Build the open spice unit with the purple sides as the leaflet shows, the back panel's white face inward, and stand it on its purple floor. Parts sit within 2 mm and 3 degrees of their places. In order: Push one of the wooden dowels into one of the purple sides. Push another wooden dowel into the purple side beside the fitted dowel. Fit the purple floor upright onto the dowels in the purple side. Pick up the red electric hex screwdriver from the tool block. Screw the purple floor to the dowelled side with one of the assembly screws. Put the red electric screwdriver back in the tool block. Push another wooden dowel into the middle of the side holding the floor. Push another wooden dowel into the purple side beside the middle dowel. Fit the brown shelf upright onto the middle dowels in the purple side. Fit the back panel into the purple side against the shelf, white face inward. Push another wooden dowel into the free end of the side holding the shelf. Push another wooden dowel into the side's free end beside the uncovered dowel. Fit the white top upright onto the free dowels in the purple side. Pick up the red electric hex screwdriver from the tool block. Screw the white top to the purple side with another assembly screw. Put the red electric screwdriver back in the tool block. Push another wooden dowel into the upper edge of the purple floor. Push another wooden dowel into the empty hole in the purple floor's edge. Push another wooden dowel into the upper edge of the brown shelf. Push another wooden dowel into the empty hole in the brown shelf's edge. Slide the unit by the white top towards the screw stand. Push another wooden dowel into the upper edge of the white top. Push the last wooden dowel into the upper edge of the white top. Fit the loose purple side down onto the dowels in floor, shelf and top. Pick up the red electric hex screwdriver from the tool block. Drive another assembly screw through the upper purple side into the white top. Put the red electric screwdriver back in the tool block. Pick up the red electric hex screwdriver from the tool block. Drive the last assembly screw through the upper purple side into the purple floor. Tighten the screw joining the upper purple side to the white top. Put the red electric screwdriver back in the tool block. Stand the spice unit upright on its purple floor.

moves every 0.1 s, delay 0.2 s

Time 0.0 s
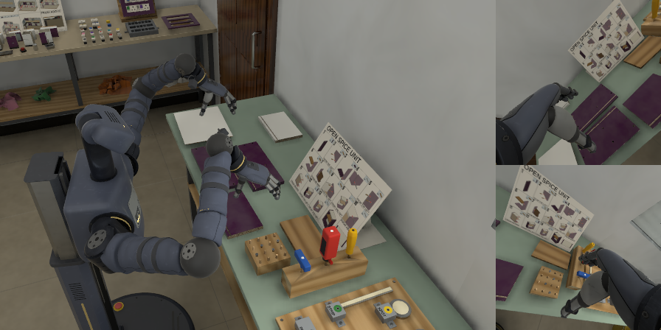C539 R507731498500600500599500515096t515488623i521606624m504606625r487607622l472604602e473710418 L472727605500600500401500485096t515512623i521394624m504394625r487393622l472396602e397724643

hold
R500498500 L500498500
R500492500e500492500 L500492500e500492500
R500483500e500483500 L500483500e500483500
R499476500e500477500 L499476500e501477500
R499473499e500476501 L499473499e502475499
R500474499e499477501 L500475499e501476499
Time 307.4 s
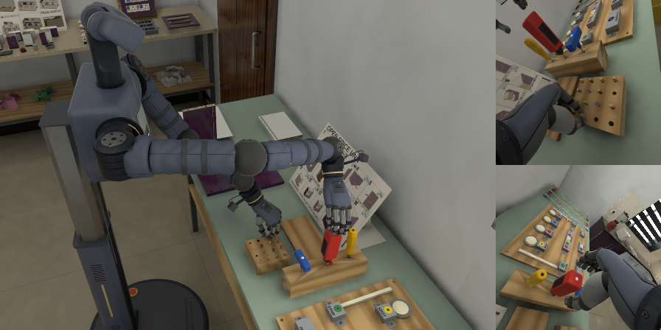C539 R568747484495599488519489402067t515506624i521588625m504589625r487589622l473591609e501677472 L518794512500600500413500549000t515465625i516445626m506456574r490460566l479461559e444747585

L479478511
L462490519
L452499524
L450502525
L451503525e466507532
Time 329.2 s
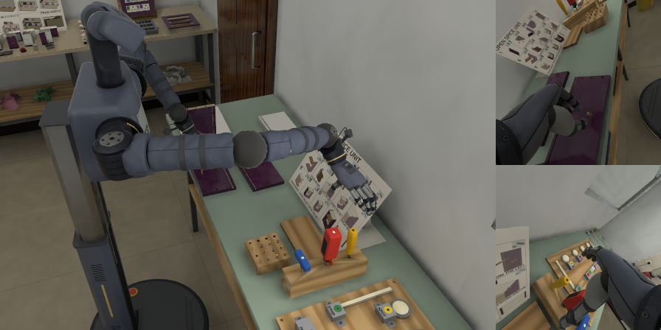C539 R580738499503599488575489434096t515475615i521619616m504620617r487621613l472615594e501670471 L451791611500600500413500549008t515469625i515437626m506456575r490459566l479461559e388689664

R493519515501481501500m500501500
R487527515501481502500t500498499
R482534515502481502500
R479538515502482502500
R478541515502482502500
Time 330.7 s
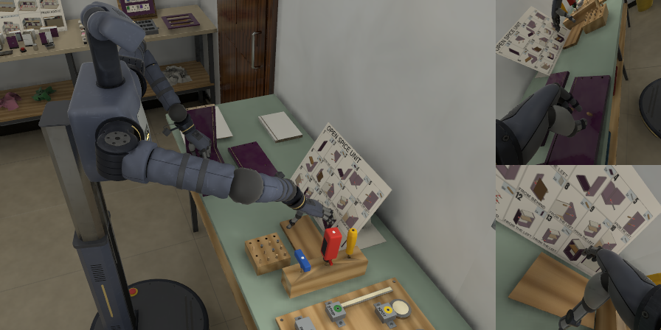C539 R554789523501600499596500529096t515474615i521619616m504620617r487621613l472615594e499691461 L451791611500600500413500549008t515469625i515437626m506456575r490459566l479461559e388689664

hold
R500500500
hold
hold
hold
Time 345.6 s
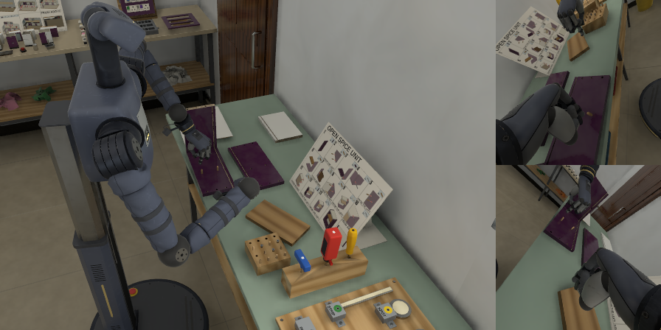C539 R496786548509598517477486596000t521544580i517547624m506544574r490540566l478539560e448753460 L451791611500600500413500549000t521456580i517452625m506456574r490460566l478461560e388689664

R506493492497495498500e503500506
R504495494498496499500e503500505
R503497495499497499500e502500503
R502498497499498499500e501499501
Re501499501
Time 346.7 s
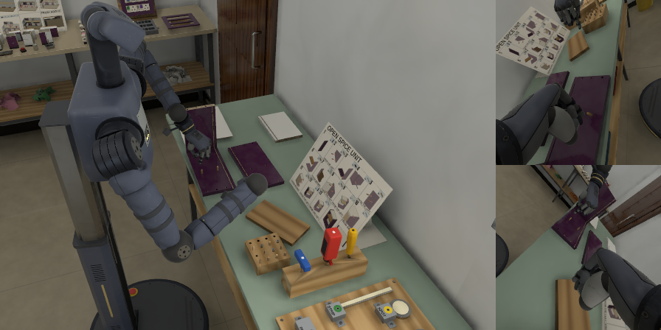C539 R500785543511598513465492593000t521544580i517547624m506544574r490540566l478539560e450752463 L451791611500600500413500549000t521456580i517452625m506456574r490460566l478461560e388689664

R499516500
hold
R500500501500500500500
hold
hold
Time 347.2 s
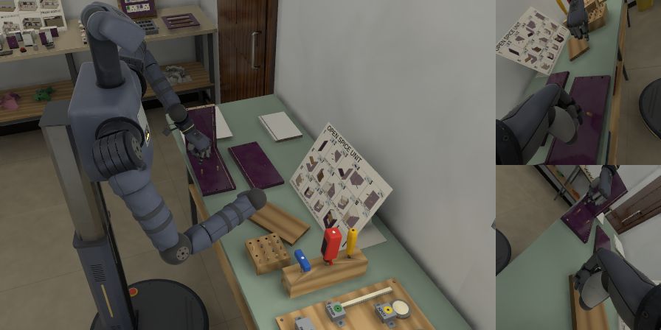C539 R500798543511599513466491593000t521544580i517547624m506544574r490540566l478539560e449753462 L451791611500600500413500549000t521456580i517452625m506456574r490460566l478461560e388689664

L510498496498498503500
L520497492496497507500
L524496489495497509500
L528496487494496510500
R500500499 L534495483493495513500
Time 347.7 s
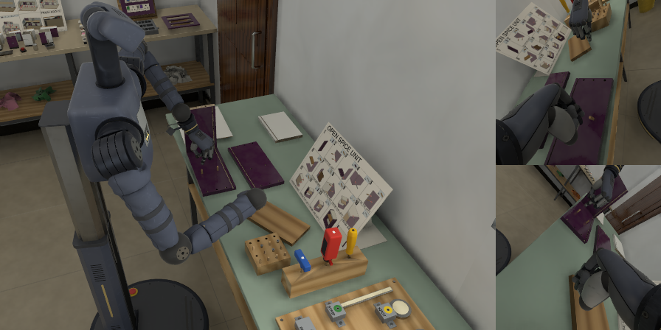C539 R500798543511599513466491593000t521544580i517547624m506544574r490540566l478539560e449753462 L455790609495600497412497547000t521456580i517452625m506456574r490460566l478461560e390692664

L538494481492494515500
L539494480492494515500
L541494481492494514500
L542494480492494514500e541529482
L542495478494494512500
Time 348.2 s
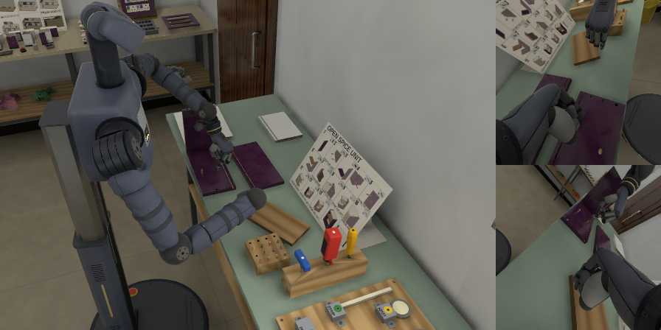C539 R500798543511599513466491593000t521544580i517547624m506544574r490540566l478539560e449753462 L473788600473595483410481540000t521456580i517452625m506456574r490460566l478461560e402709660

L543497477497494507500
L542501475501494501500
L541503473505494495500
L537505474508495490500
L531506477510496487500
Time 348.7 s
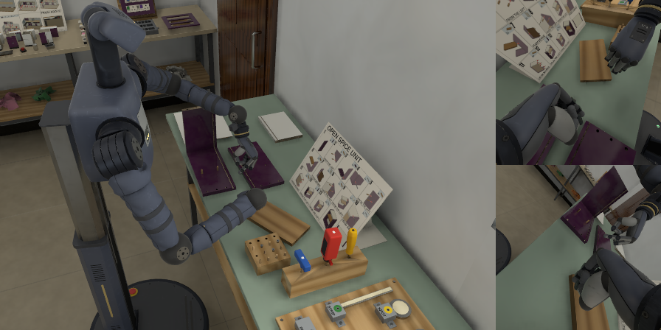C539 R500798543511599513466492594000t521544580i517547624m506544574r490540566l478539560e449753462 L495786588460587471410470532000t521456580i517452625m506456574r490460566l478461560e424723648

L527507479511497486500
L526507480511497485500
L525508480511497485500
L524510480511497485500
L518514484508498488500
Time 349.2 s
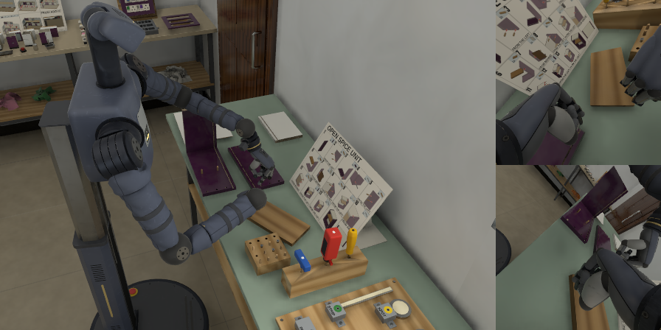C539 R500798543511599513466491593000t521544580i517547624m506544574r490540566l478539560e449753462 L514789576481597485404485522000t521456580i517452625m506456574r490460566l478461560e435730637

L509521492504499494500
L503519498502499498500
hold
hold
hold
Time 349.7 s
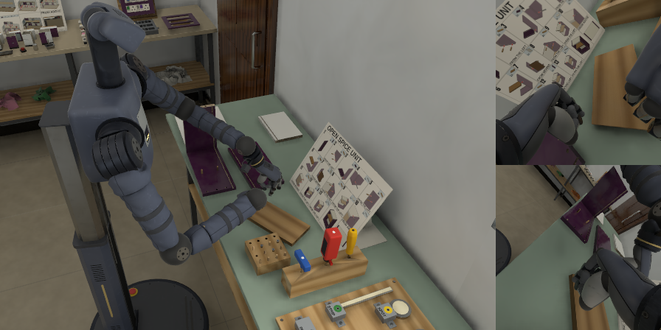C539 R500798543511599513466491593000t521544580i517547624m506544574r490540566l478539560e449753462 L522798570497600497402498518000t521456580i517452625m506456574r490460566l478461560e437737627

hold
L500500500
hold
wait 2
R501506501 L500506500
R501512501 L500513500500501499500
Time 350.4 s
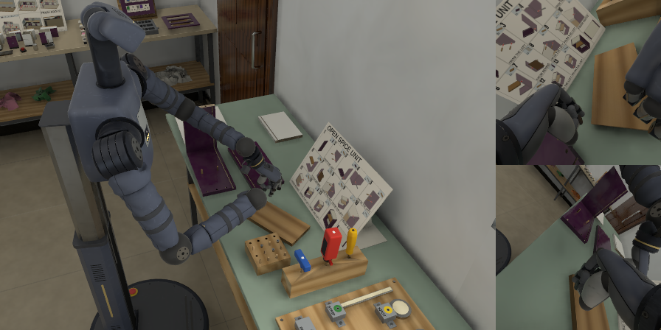C539 R500798543511599513466491593000t521544580i517547624m506544574r490540566l478539560e449753462 L522798570498600497402498517000t521456580i517452625m506456574r490460566l478461560e437737626

R501515501 L500517499
R500515500e501499499 L500516500500500500500
R500511500e504498495 L500512500
R500507500e505497495 L499507499
R501503502 L498503497
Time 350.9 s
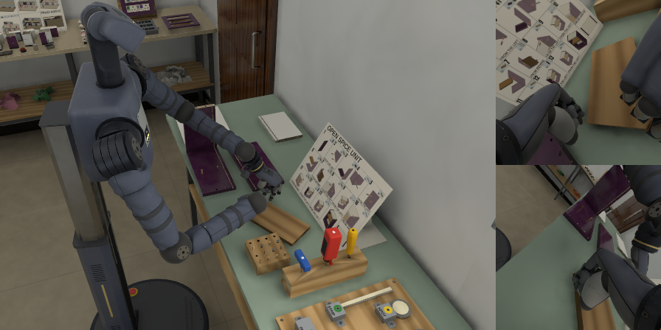C539 R500804543511599513466491593000t521544580i517547624m506544574r490540566l478539560e449753463 L522804570498600497402499518000t521456580i517452625m506456574r490460566l478461560e437739624

R503501504 L496501496
R505500505 L495501495
R505500506 L495501495
R505500505 L495501494
R506500504i500503501 L496502493
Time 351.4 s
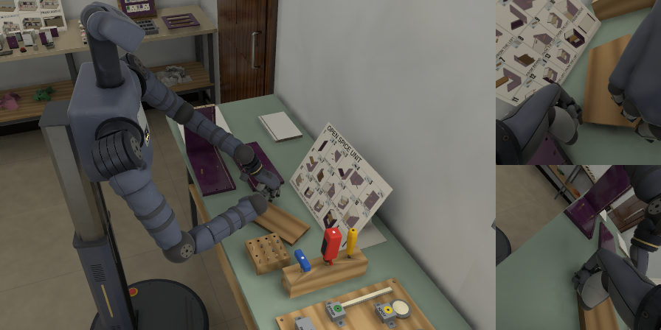C539 R501806544511599513466491593000t521544580i518546624m506544574r490540566l478539560e451752463 L521806569498600497402499518000t521456580i517452625m506456574r490460566l478461560e436740623

L496502494i501504499
R504499503
R504496503i499506502 L497500494
R504493502 L498496494i501507498e502497502
R504489502i498508503 L498493494i501509498
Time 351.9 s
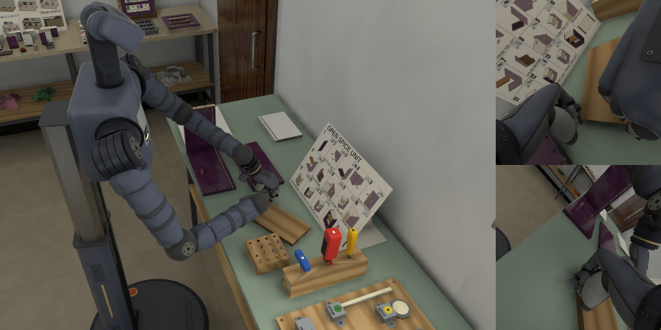C539 R502806545510599513465492593000t521543581i519542622m506544574r490540566l478539560e452752464 L520806569499600498402499517000t521456580i516445626m506456574r490460566l478461560e435740623

R504487502 L497490494i502510497
R504484502i498509503 L497487494i502512497
R505481502i497511504 L498484494i502512496
R506479501i497512504 L499482493i502513496
R507477500i497513504 L500480492i503517494
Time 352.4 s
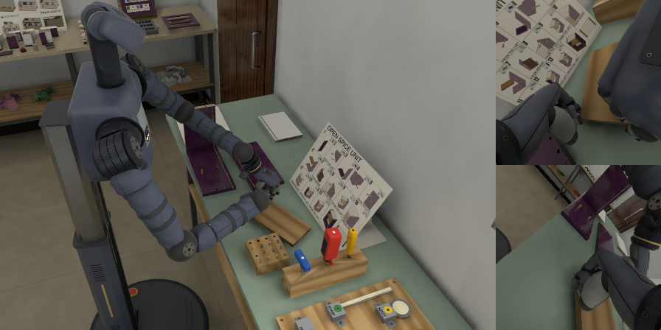C539 R502802545510599512465492593000t521543581i518541622m506544574r490540566l478539560e453751463 L521801568499600498401499517000t521456580i516445626m506456574r490460566l478461560e436739625

R508476499i497514505 L501478491i503518494
R509475498i496516505 L502477490i503518493
R510475497i496517505 L503477488i503516494
R511475497i496518505 L503478487i503516494
R511476497i496519505 L504478486
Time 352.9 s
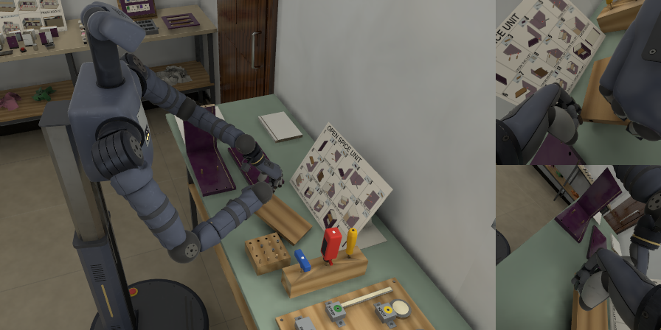C539 R504791543510599512465492593000t521544580i518542623m506544574r490540566l478539560e455750461 L523791567499600498401499517000t521456580i516448626m506456574r490460566l478461560e439736626

R512476496i496519505 L504479485i503517493
R514476496i496520505 L505479484i503518493
R514477495 L506479483e515493494
R515478494i495522505 L507480482i503519492
R516479494 L506482481i503516493
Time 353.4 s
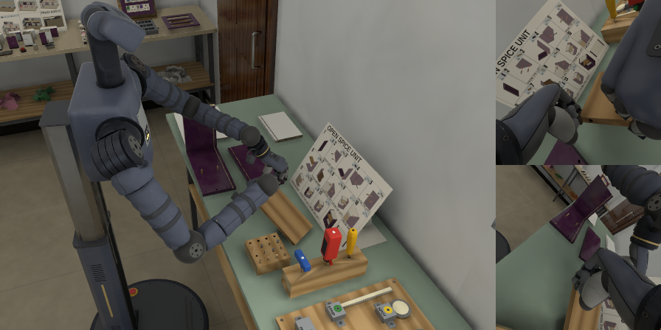C539 R508781540510599512465492593000t521544580i518544623m506544574r490540566l478539560e460747458 L527781564499600498401499517000t521456580i517449625m506456574r490460566l478461560e445734624

R517480494i495522505 L507483480
R517480494 L507483479i503516493
R517481493i495522505 L508484479
R518482492 L509484479
R519484491i495522504 L509486478i504519492
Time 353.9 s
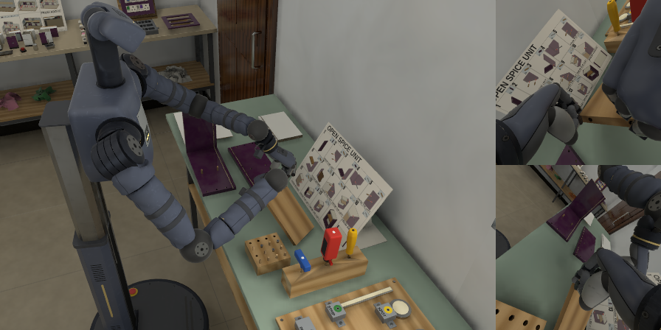C539 R515771534510599512465492593000t521544580i518545624m506544574r490540566l478539560e465743456 L534770559499600499401499517000t521456580i517450625m506456574r490460566l478461560e453730620

R520485491i495522504 L510487477
R520486491 L510487476
R520486491 L510488476
R521488490 L511490475
R521489490 L511492475
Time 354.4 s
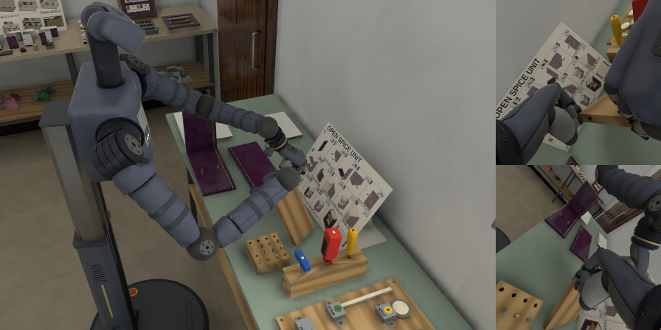C539 R522764528510599512465492593000t521544580i517547624m506544574r490540566l478539560e470738454 L541764553499600499401499517000t521456580i517451625m506456574r490460566l478461560e461726612

R521490490 L511492475i504518492
R521491491 L512493475
R522492490 L512494474i504519491
R522494490i495521504 L512495474
R521495490 L511496474
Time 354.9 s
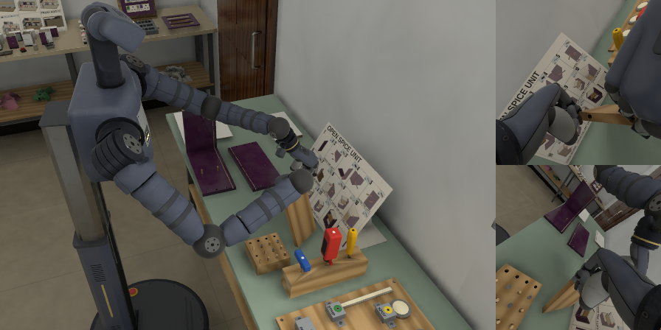C539 R532759519510599512465492593000t521544580i517548624m506544574r490540566l478539560e475734452 L551759545498600499401498516000t521456580i517452625m506456574r490460566l478461560e468722602

R519497491i495522504 L510497475
R517498494 L508499477
R514499497i495523504 L505499480
R510500501 L500500483
hold
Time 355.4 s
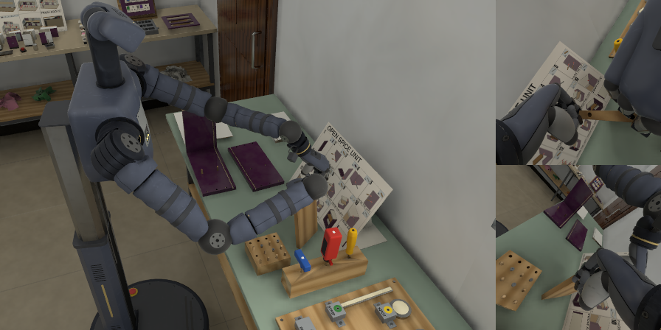C539 R540758513510599513465492593000t521544580i517547624m506544574r490540566l478539560e479729452 L559758538498600499401498517000t521456580i517452625m506456574r490460566l478461560e473716592

Li504519491
R503499506
hold
Ri495523504
R504499505 L495500488
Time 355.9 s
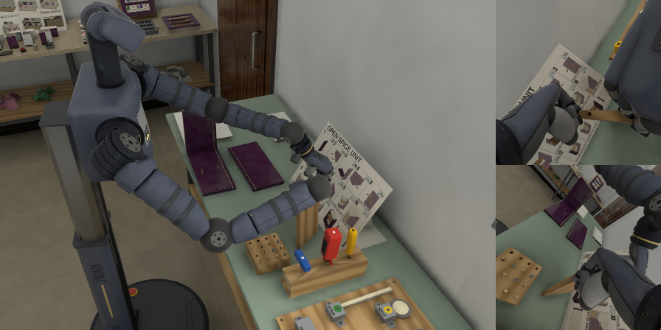C539 R542758511510599512465492593000t521544580i517547624m506544574r490540566l478539560e480728452 L561758536499600499401499517000t521456580i517452625m506456574r490460566l478461560e473715590

R508499503503500501500 L499501485500502503500e504492489
R511500500505501502500i495524504 L502501482502502504500e509483482
R513500498505501503500 L504501480502501505500e510480476
R513500497505500503500 L503501480502501505500e507482475
R509500500504500502500 L500501483
hold
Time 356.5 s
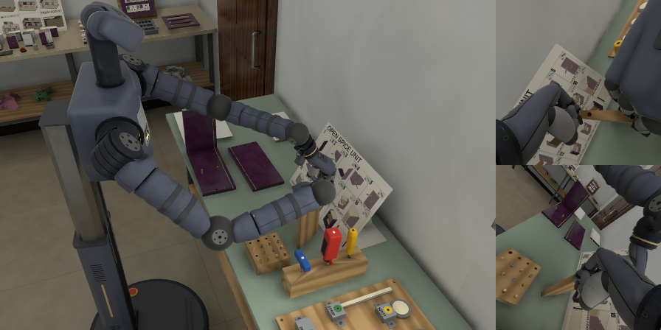C539 R544758509506598516466487593000t521544580i517547624m506544574r490540566l478539560e481726453 L563758535494600502402494516000t521456580i517452625m506456574r490460566l478461560e477709584

Ri495524504 Li504519491
hold
hold
hold
R501500503i495525504 L497501490
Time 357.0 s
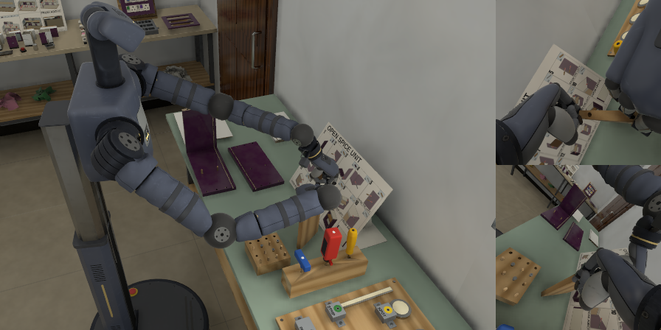C539 R546758508504598519466483593000t521544580i517547624m506544574r490540566l478539560e483725453 L564758534492600504402491516000t521456580i517452624m506456574r490460566l478461560e478706580

R499501500 L499502493
R497501498 L501501496i503517492e503494499
R497499498i495521502 L502499498e503492501
R498490498 L502490500i503515492e504489504
R499480499i497512501 L501480500i502511495e505486507
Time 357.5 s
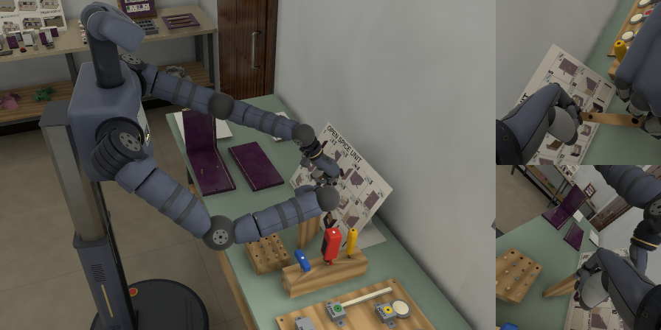C539 R544758506504598519466483593000t521544580i516556627m506544574r490540566l478539560e481726452 L565758534492600504402491517000t521456580i518457623m506456574r490460566l478461560e478705580

R499472501i497508500 L499473499i502509495e507482508
R499472501i498503500 L498473499i501507496e505483508
R499481501i499500500 L498481499i501507496e504487505
R500492500i499497500 Li501504498e502495501
R501498500500500500500 Li500504498
